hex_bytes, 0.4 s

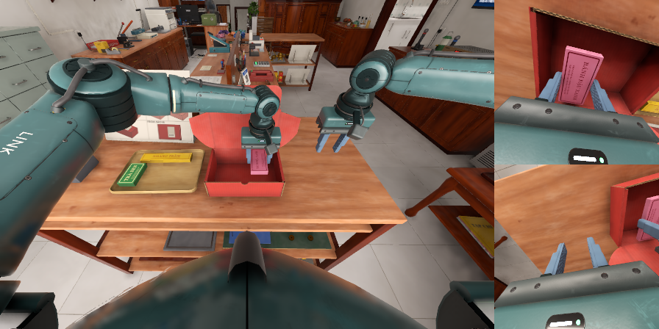R 234 306 370, -1 99 14, -100 -1 1, 40. L 39 383 400, 0 100 10, -100 0 0, 54. Base. Head 0 46. Camera 479, 0 71 70, 100 0 0

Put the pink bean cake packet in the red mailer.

800800800800800800A2E800800AEA80080080097C800800800800800
